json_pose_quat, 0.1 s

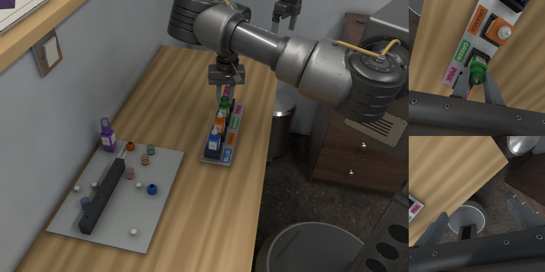R 541 -265 204, 0 0 -100, 0 -100 0, 110. L 506 102 107, 0 0 -100, 70 72 0, 26. Base. Camera -69 847 815, 48 -55 -68, -73 -68 3
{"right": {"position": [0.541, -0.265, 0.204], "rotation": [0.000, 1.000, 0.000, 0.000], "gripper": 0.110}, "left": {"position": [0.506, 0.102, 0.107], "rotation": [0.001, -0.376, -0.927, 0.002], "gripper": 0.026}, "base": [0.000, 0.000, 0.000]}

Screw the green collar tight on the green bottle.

{"left": {"position": [0.506, 0.101, 0.107], "rotation": [0.001, -0.603, -0.798, -0.002], "gripper": 0.021}}
